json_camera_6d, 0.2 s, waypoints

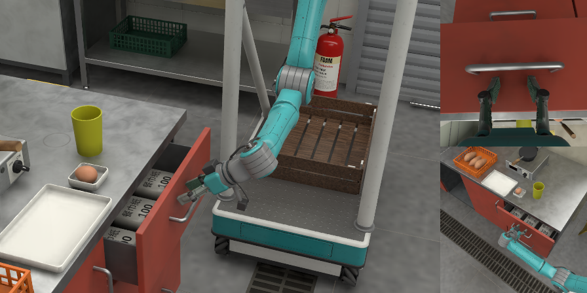R -85 119 1712, -77 37 53, -30 52 -80, 54. Camera 1762, 3 -84 -55
{"arm": {"position": [-0.085, 0.119, 1.712], "rotation": [0.567, 0.773, 0.284, -0.304, 0.517, -0.800], "gripper": 0.054}}

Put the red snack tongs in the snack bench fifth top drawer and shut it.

{"arm": {"position": [-0.130, 0.110, 1.724], "rotation": [0.564, 0.775, 0.285, -0.305, 0.516, -0.800], "gripper": 0.054}}
